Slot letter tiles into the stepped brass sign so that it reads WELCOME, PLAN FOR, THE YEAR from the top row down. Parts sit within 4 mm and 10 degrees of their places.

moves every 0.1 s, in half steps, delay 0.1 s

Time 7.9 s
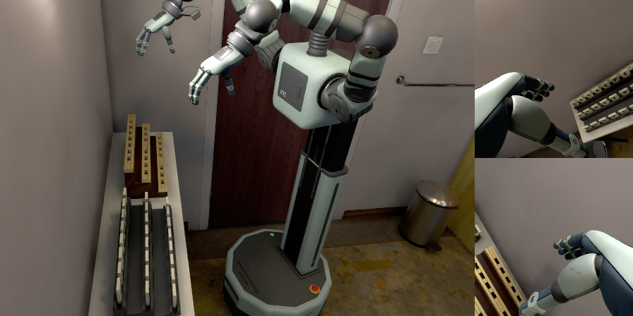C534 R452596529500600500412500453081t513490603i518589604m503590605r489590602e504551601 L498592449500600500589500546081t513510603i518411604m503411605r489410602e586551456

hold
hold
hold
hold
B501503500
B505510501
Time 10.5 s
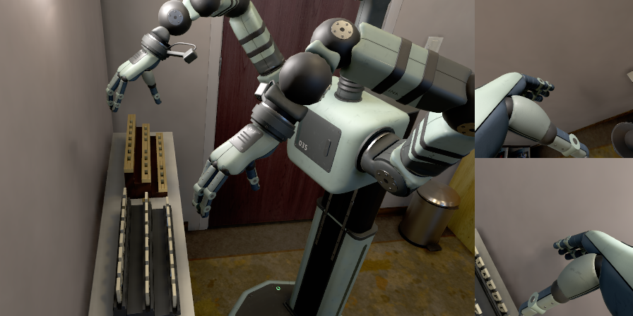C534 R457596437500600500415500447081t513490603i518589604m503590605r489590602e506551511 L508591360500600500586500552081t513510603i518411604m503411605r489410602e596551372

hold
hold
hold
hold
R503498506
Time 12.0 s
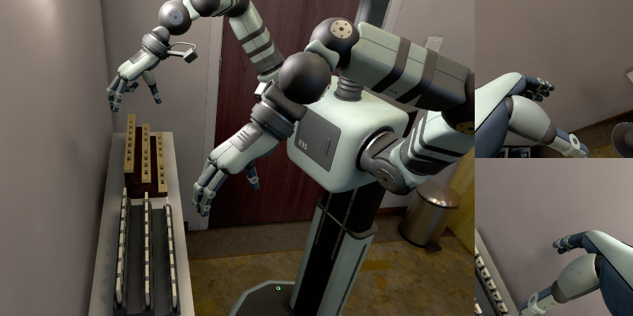C534 R457596436500600500415500447081t513489603i520589604m505590605r491533559e506551511 L508591359500600500585500552081t513510603i518411604m503411605r489410602e596551372

R500502502t500502501i500496501m500498500 L504500501
R497514508t500505501i500492501m500495500 L508504497500498500500
R492530515t500508501i500490501m500492500 L515506494500496500500
R483550524t500510501i500490500m500490500 L521510491500494500500
R478566529500502500500t500510500i500490500m500489500 L526512487500494500500
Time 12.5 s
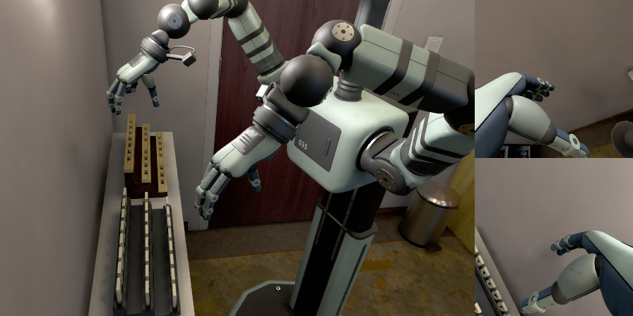C534 R456600438500600500415500447072t513496604i520579606m505583605r491533556e503553514 L510592358500600500584500554081t513510603i518411604m503411605r489410602e598552371

R475572533500504500500t500511500i500489500m500489500 L528516484500494500500
R475572533500506500500t500511500i500489500m500489500 L531516482500492500500
R475574533500512500500t500511500i500489500m500489500 L533516482500490500500
R478574531500514500500t500511500i500495500m500489500 L533518482500492500500
R478574531500516500500t500509500i500495500m500495500 L533518480500492500500
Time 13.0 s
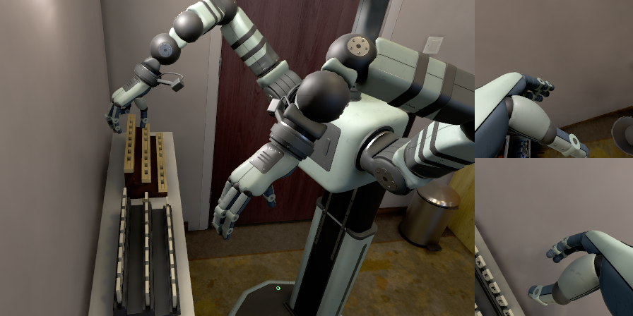C534 R449620446500600500412500453039t513512605i520563606m505566605r491533556e496561520 L517597353500600500580500559081t513510603i518411604m503411605r489410602e605555367

R478574529500518500500t500503500m500495500 L533516482500492500500
R478576529500520500500t500503500e472536498 L533516482500492500500
R478576529500520500500t500505499i500497499m500496499r500500499 L531518482500492500500
R478576527500518500500t500501500i500499500m500499500r500501500 L531518482500492500500
R480576526500516502500t500501500 L533516482500490500500
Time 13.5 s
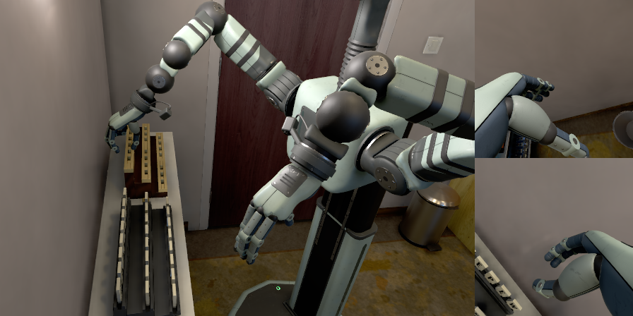C534 R442640453500600500405500468025t513521604i520558605m505558605r491534555e490569520 L525602347500600500576500565081t513510603i518411604m503411605r489410602e611558363

R484578526500514502500t500499500 L533516482500490500500
R485578524500514500500 L533518482498492500500
R485580520500510500500r500499500 L533518482498492500500
R487580519502506500500 L533516482500492500500
R490580517e476548495 L529514482500492500500
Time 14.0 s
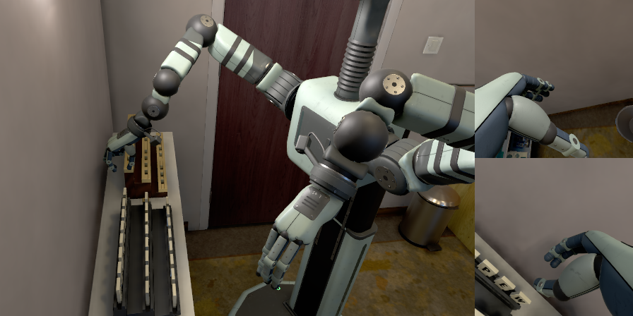C534 R438661459500600500402500479026t513520604i520558606m505559605r491534556e484578518 L533606342500600500570500571081t513510603i518411604m503411605r489410602e617562361

R492578513 L526514483500494500500
R495564509 L524512489500494500500
R499546506 L519510492
R502522502 L513504496500498500500
L506500499
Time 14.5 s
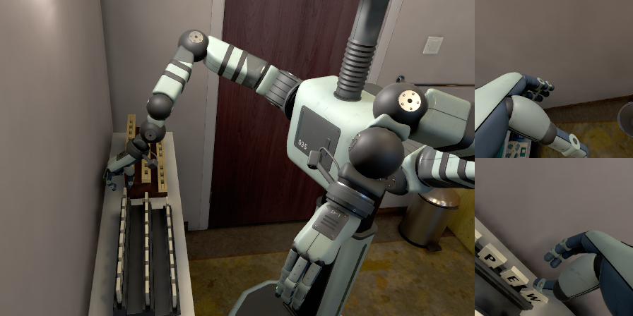C534 R436678461500600501402500480026t513520604i520558606m505559605r491533556e481587517 L539610338500600500567500574081t513510603i518411604m503411605r489410602e621565359

R502498500
hold
hold
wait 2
L503498504
R504496503
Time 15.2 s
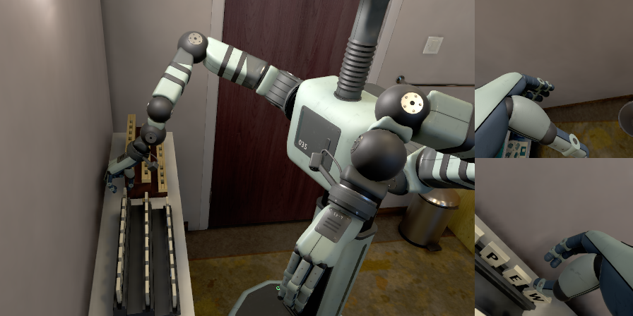C534 R436678461500600501402500480026t513520604i520558606m505559605r491533556e481587517 L539610338500600500567500575081t513510603i518411604m503411605r489410602e621565359

hold
R502498502
hold
R502508498
R505520495
R505534495
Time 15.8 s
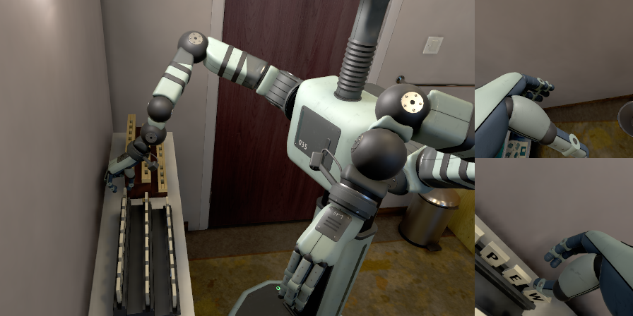C534 R436679461500600500402500480026t513520604i520558606m505559605r491533556e480588516 L539610338500600500567500575081t513510603i518411604m503411605r489410602e621565359

R504542497
R504540499
R502528500
R502520500i500499500m500499500
R502520500t500505499i500497499m500497499r500500499
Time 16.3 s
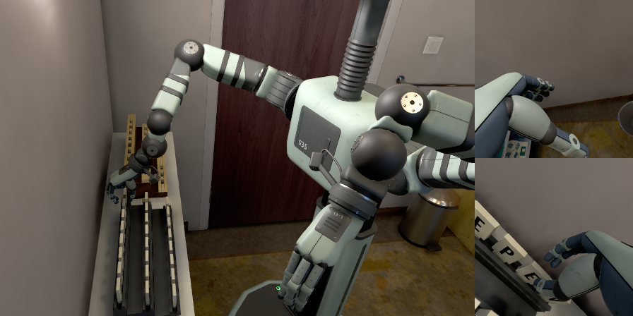C534 R437688460500600500402500480026t513520604i520558606m505559605r491533556e479592512 L539610338500600500567500575081t513510603i518411604m503411605r489410602e621565359

R502522502t500501500i500498500m500499500r500501500
R502518502t500504500i500495500m500496500
R502510500m500496500
Rt500504500i500495500m500495500
Rt500503500i500495500m500495500
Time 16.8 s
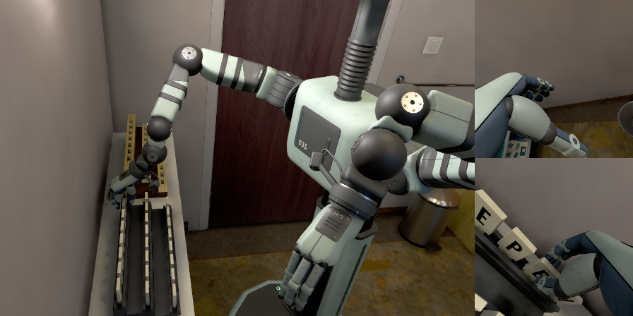C534 R437693460500600500402500480017t513524604i520553605m505554605r491534556e478595511 L539610338500600500567500575081t513510603i518411604m503411605r489410602e621565359

R502498502t500503500i500495500m500495500
Rt500503500i500494500m500495500r500499500
Rt500504500i500494500m500495500
R500490502i500494500m500495500
R500476502t500499500i500499499m500495500
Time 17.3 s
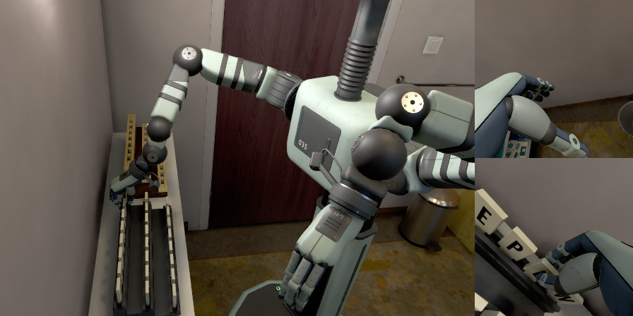C534 R437692460500600500402500480006t513528604i520546606m505547605r491533556e478594511 L539610338500600500567500575081t513510603i518411604m503411605r489410602e621565359

R502454502t500503499i499497499m500499499
R503430504t500509497i499495497m500498498r500501498
R500416514t501515496i499496498m499497498r500500497e515458536
R496412532t502514496m499496498
R493430554i499498499r500500498 L502498502
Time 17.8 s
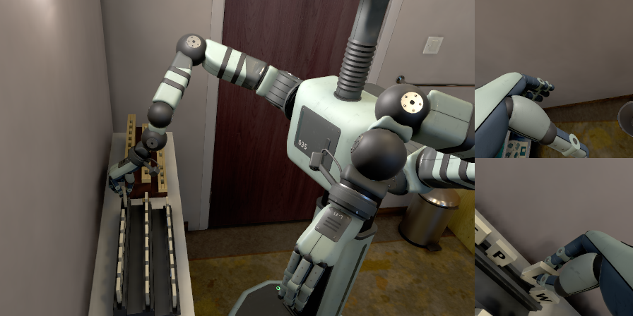C534 R436677462500600500402500480004t511528604i519542605m505546605r491534553e482585519 L539610338500600500567500575081t513510603i518411604m503411605r489410602e621565359

R488458575t503512496i500498498r500500498
R486482591i500498498r500500498
R483492601
R482494605i499498498r500500498
R482494605e538538592
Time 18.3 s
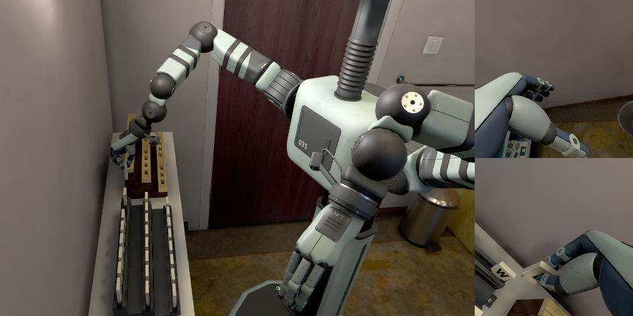C534 R433668483500600500402500480004t512528604i520542605m505546605r491534551e489586542 L539610338500600500567500575081t513510603i518411604m503411605r489410602e621565359

R483494603
R482496605500500500500r500501498
R483496603
R485496603
R483496603500500500500
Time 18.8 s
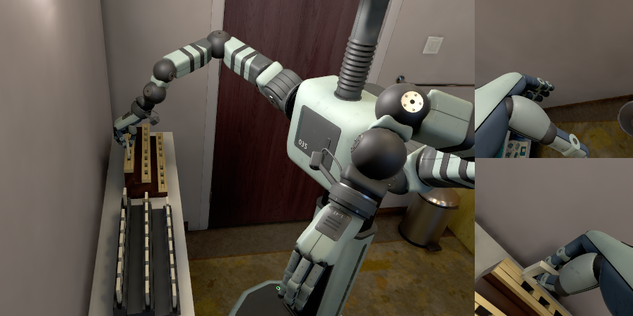C534 R427667511500600500402500480004t512528604i519542605m505545605r491535548e502601562 L539609338500600500567500575081t513510603i518411604m503411605r489410602e621565359

R483496601i500497498r500501499
R485496603e527564524
R484494605e522542515 Le494504497
R484494607
R483494603
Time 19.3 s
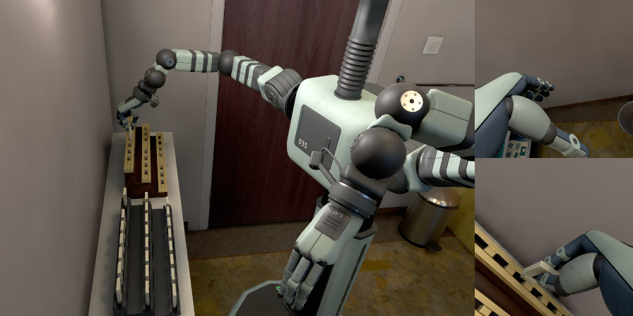C534 R422667538500600500402500480004t512528604i520542605m505545605r491536547e509616568 L539610338500600500567500575081t513510603i518411604m503411605r489410602e620566358

R483492603
R483494603
R483496599500500500500t504513496i499498498r500501500
R486500593
R490500577
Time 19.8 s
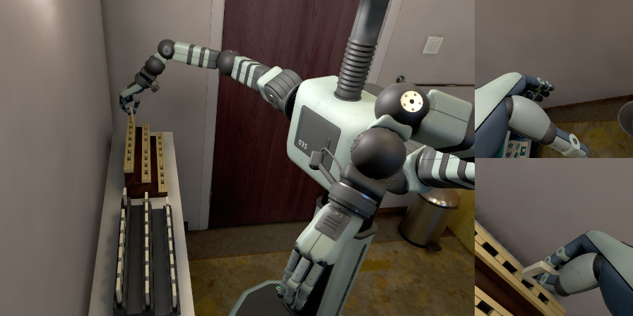C534 R418666565500600499402500480004t512528604i520542605m505545605r491536547e506611567 L539609338500600500567500575081t513510603i518411604m503411605r489410602e620566358

R493504556
R498504530
R500502512502500500500
hold
hold
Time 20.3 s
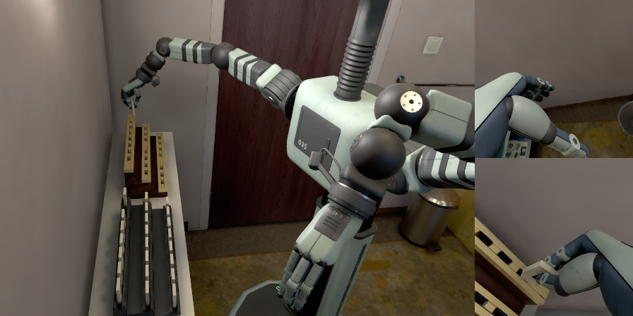C534 R416667576500600500402500480004t513527604i520542605m505545605r491537547e503607564 L539609338500600500567500575081t513510603i518411604m503411605r489410602e620566358

hold
hold
R504498499
R506498497
hold
hold
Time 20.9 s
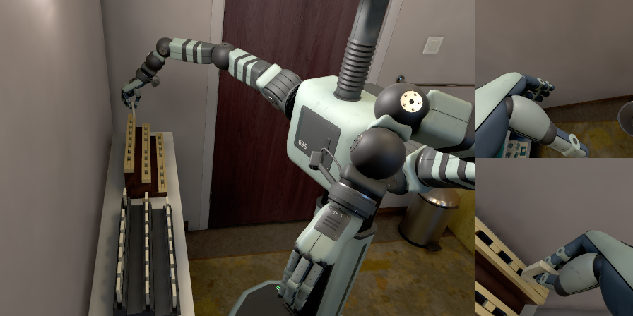C534 R416667575500600500402500480004t513528604i520542606m505545605r491537547e504607565 L539609338500600500567500575081t513510603i518411604m503411605r489410602e620566358

hold
R498502500496508501500
R494508501494516501500
R494510501494518499500
R496508501496516499500
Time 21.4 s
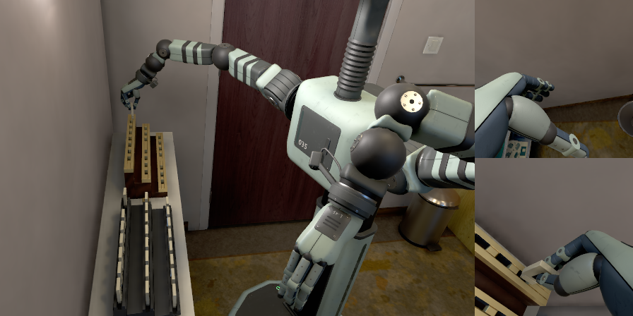C534 R415669575500600497401500488004t513528604i520542606m505545605r491537547e503607564 L539609338500600500567500575081t513510603i518411604m503411605r489410602e620566358

R496508499496512501500
R500510500496508501500
R502510500
R502512500
R502514498
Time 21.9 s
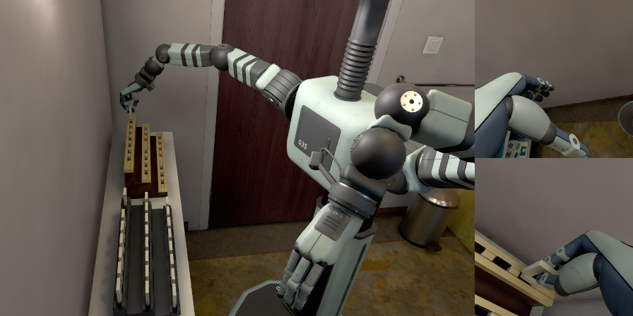C534 R413672575500600494400499495004t513528604i520543606m505545605r491537547e503608564 L539609338500600500567500575081t513510603i518411604m503411605r489410602e620566358

R504516501
R504516501
R504512499
hold
hold
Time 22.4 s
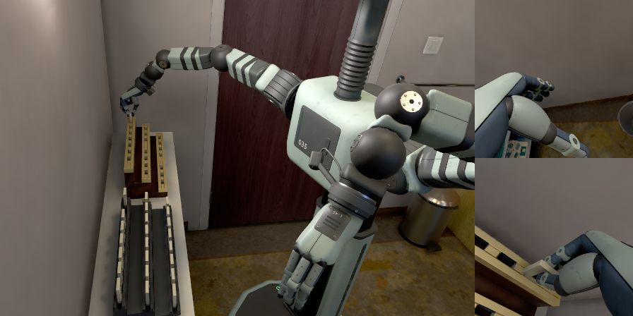C534 R413676575500600494400499495004t513528604i520543606m505545605r491537547e503609564 L539609338500600500567500575081t513510603i518411604m503411605r489410602e620566358

R504498501
hold
Rt502510497m500497499
Rt501503499i500499499m500499499
Rt500499500i500501500m500501500
hold
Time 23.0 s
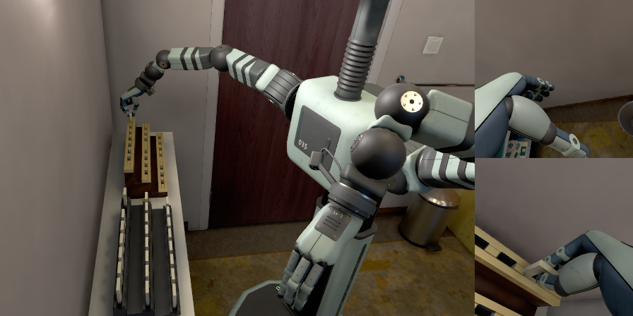C534 R413676575500600494400499495005t513526605i520542606m505546605r491537547e502609564 L539609338500600500567500575081t513510603i518411604m503411605r489410602e620566358

Ri500502501m500501500
Rt501500500i500503501m500502500
Rt500498500i500505501m500504500
Rt500495499i500505499m500506500r500499502
Rt500497499i500509499r500498505
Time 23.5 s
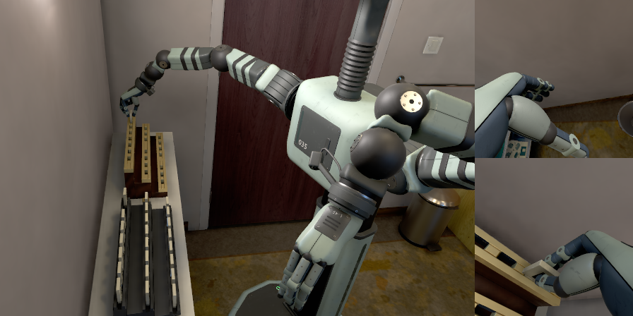C534 R413677576500600494400499495012t513523604i519545606m505550605r491536547e503609564 L539609338500600500567500575081t513510603i518411604m503411605r489410602e620566358

Rt500499500i500510500r500498506
R502494498t500502500i500506500r500499505
R502482498r500499503
R503468496t500503500r500500502
R508464487
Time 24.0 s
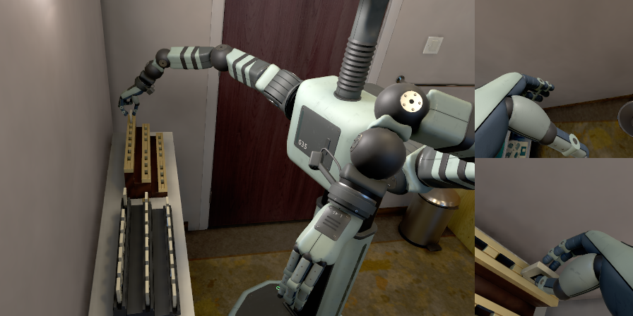C534 R413674575500600494400499495016t513524604i519553606m505553605r491534554e503608564 L539609338500600500567500575081t513510603i518411604m503411605r489410602e620566358

R514470470r500500501
R526484441
R535496416500498498500t500498500i500502500m500503500
R539504400502496498500
R540508396502496500500
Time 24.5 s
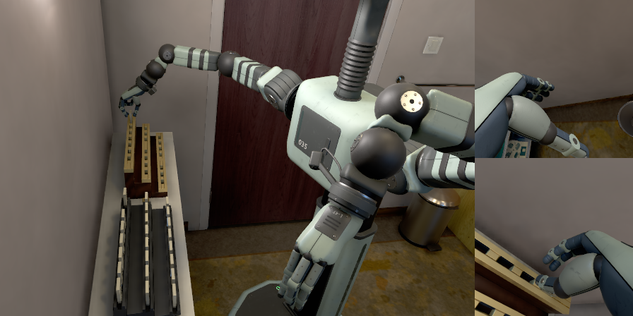C534 R419670559500600495400500494018t513524604i519555605m505555605r491534555e510617569 L539609338500600500567500575081t513510603i518411604m503411605r489410602e620566358

R542510395502494500500
R542512395502494500500
R542514395502492500500
R544514395502492500500
R542512395502492500500
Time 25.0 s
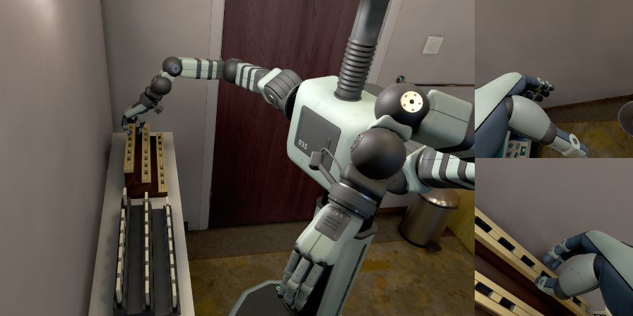C534 R429674532500600498401499488020t512523604i519555606m505556605r491534555e512621570 L539609338500600500567500575081t513510603i518411604m503411605r489410602e620566358

R540512394502492500500
R540512396502492500500
R540512398502494500500
R542512399502494500500
R542514397
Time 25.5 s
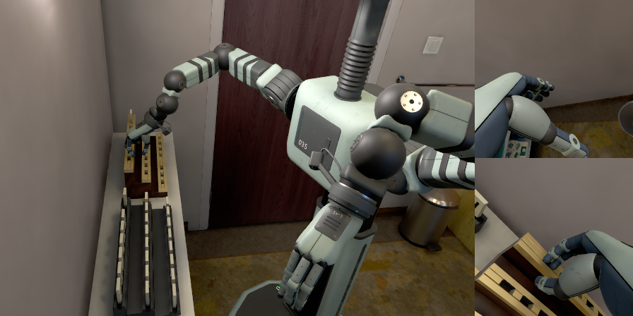C534 R439678504500600500402500482020t512523604i519555606m505556605r491534555e500602561 L539609338500600500567500575081t513510603i518411604m503411605r489410602e620566359

R540516398500498500500
R538520398
R534532408
R530542421
R521542450
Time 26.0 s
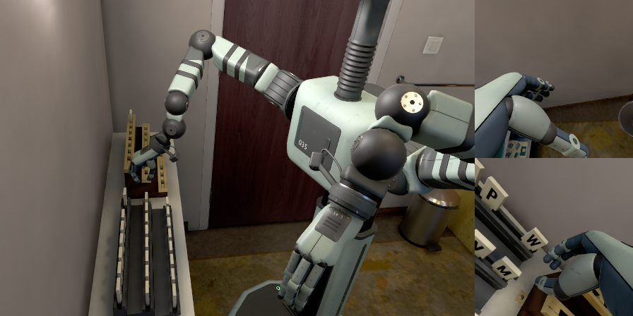C534 R448686479500600500402500481020t512523604i519555606m505556605r491534555e484591534 L539610338500600500567500575081t513510603i518411604m503411605r489410602e620566359

R511536475
R505520495
R502506502
hold
hold
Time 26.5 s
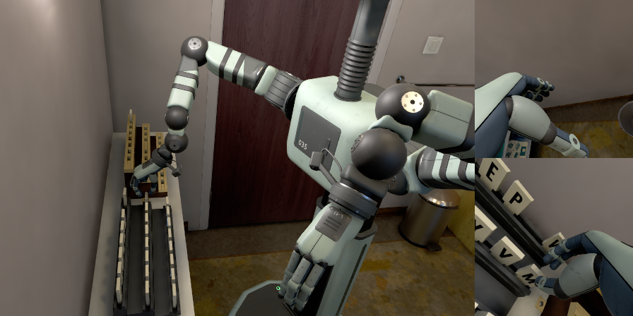C534 R450691475500600500402500481020t512523604i519555606m505556605r491534555e481594529 L539609338500600500567500575081t513510603i518411604m503411605r489410602e621566359

hold
hold
R500498502
R499498504
hold
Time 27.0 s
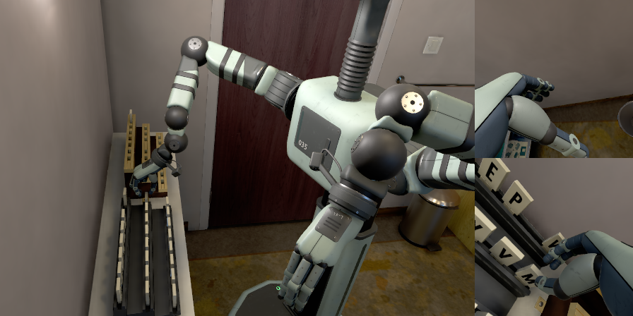C534 R449691475500600500402500481020t512523604i519555606m505556605r491534555e482594529 L539610338500600500567500575081t513510603i518411604m503411605r489410602e621566359

hold
hold
R500508502
R499518504t500501500i500498500m500499500
R501526504t500503500
R502526502t501507499i500496499m500497499r500500498
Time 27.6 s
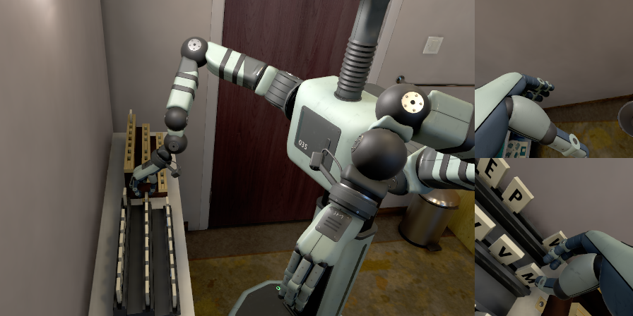C534 R449694476500600500402500481018t513524604i519554606m505555605r491534555e481595528 L539610338500600500567500575081t513510603i518411604m503411605r489410602e621566359

R502522502t500502500i500497500m500498500r500500501
R502514500t500503500i500495500m500496500r500500501
R502506500t500502501r500500501
Ri500495500m500496501
Rt500504500i500495500m500496500
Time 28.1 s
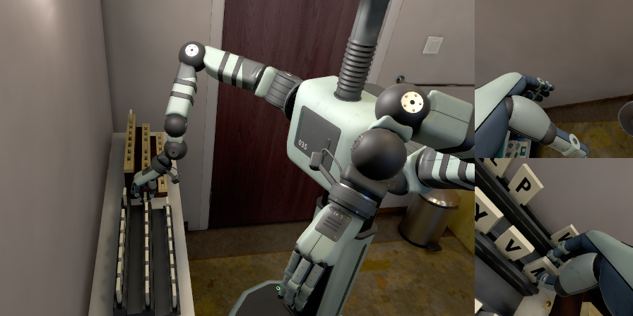C534 R449698476500600500402500481008t513529605i520549605m505551605r491534556e480597527 L539610338500600500567500575081t513510603i518411604m503411605r489410602e621566359

R502496502t500505500i500494500m500495500
R502484502t500501500i500500499m500495500
R502468502t500503499i500497499m500499500
R499444504t500509497i499495498m500499498r500500499
R499422510t501513495i499493498m500497497r500500497e520464535
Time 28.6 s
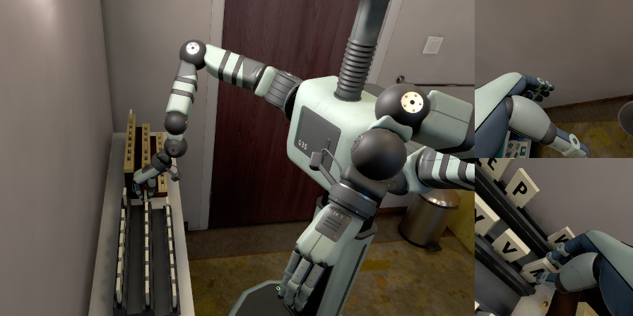C534 R449694476500600500402500481005t513529605i520546606m505547606r491534556e482594529 L539610338500600500567500575081t513510603i518411604m503411605r489410602e621566359

R493410525t501514495i498493497m500495497
R486412543r500500498
R477430566t502512496r500500498
R471448581r500500498
R466470590498502500500
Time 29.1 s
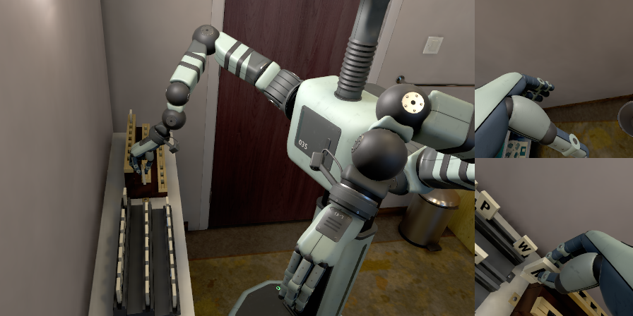C534 R445673487500600500402500481003t512531604i520546606m505548605r491534552e493590549 L539610338500600500567500575081t513510603i518411604m503411605r489410602e621566358

R465484596r500500498
R465494598500504500500
R465496594498504500500
R463496594498504500500r500501498
R465496596500504498500e533572526
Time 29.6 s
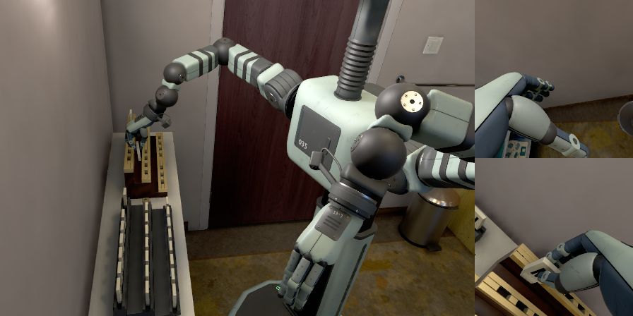C534 R435670512500600498401500484003t512531604i520546606m505548605r492534550e506612567 L539609338500600500567500575081t513510603i518411604m503411605r489410602e620566358

R467496601500504498500e526542516
R467496601500504500500e519522511
R465494598r500501499
R465494596500502500500
R463494596
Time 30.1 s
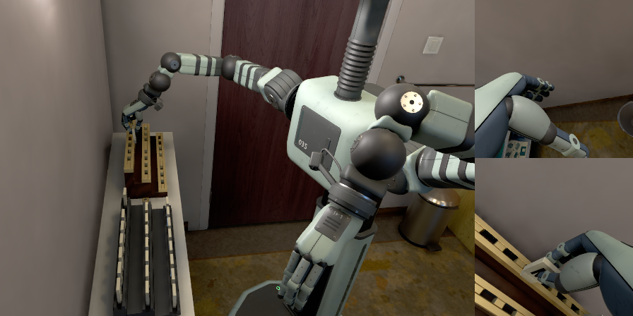C534 R426669538501600497401501486003t512531604i520546606m505548605r491535548e511619569 L539610338500600500567500575081t513510603i518411604m503411605r489410602e620566358

R463496596
R468498591
R471500581
R480504560502502502500
R489506539
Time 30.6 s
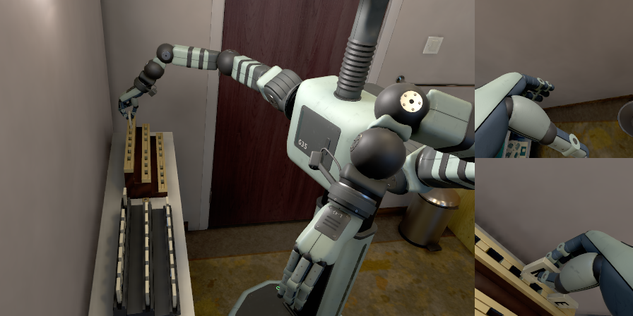C534 R416669562501600497401501487003t512531604i520546606m505548605r491536547e507611567 L539609338500600500567500575081t513510603i518411604m503411605r489410602e620566358

R495504520
hold
Rt503512496
hold
hold
